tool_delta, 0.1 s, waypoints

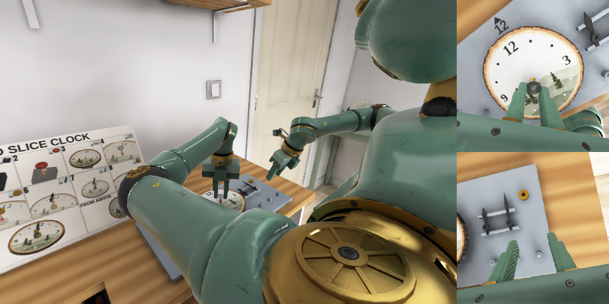R 179 392 684, -27 92 28, 74 1 68, 44. L -14 401 567, -1 100 1, 100 1 -7, 20. Base. Camera 483, 1 41 91, 100 -3 0

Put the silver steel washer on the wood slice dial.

R500500500500500499500 L501500517500500500496 B500500500
